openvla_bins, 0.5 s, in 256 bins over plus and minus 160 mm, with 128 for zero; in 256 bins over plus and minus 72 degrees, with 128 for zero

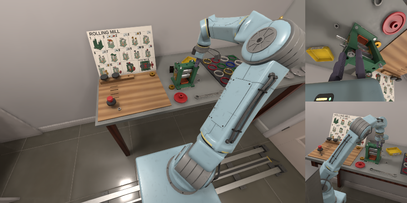R 258 -217 684, 0 62 78, -53 67 -53, 25. Base. Camera 557, 0 -63 -78

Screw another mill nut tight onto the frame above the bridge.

137 129 128 127 67 51 89 128 128 128
